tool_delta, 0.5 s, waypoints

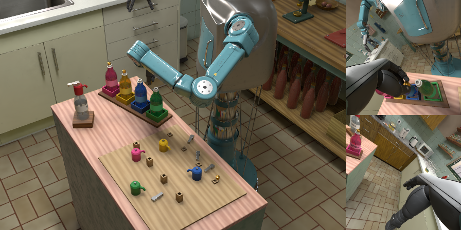R -165 973 2056, 0 100 0, -98 0 -20, 96, tips 15 -12 123, 21 106 124, 4 106 125. L -94 1012 1458, 1 100 -1, -14 -1 -99, 8, tips 15 -36 125, 24 -60 125, 6 -59 125. Base. Camera 2098, 0 63 77, 100 0 0

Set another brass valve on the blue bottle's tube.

R500500500500500500500 L444444492500499491492t501496498i499503499m500501499 B500500500
